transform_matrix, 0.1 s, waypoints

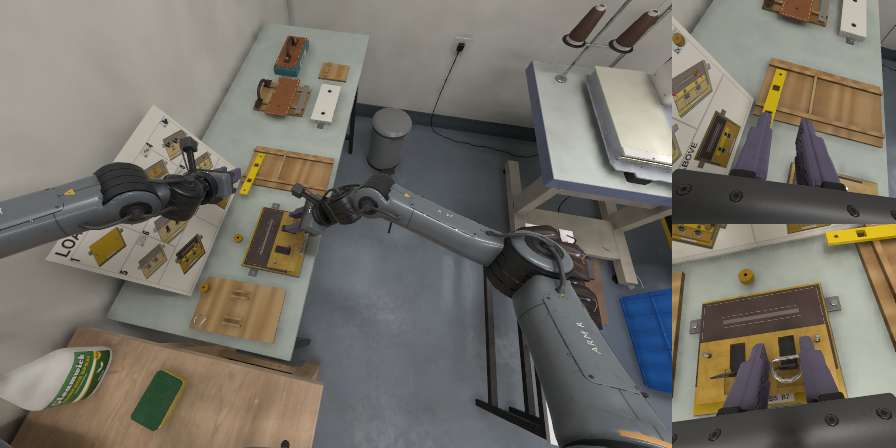R 512 135 901, 10 70 -71, 99 -14 0, 32. L 600 293 1002, 74 -5 -67, -7 -100 0, 27. Base. Camera 220 2 1550, 41 2 -91, 4 -100 0
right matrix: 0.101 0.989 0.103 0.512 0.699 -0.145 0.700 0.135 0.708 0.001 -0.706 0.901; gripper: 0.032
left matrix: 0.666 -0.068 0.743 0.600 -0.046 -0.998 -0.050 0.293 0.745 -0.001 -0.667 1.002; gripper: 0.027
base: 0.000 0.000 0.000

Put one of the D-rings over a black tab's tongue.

right matrix: 0.106 0.989 0.108 0.512 0.698 -0.151 0.700 0.134 0.708 0.001 -0.706 0.886; gripper: 0.000
left matrix: 0.676 -0.062 0.735 0.601 -0.036 -0.998 -0.051 0.293 0.736 0.008 -0.676 1.002
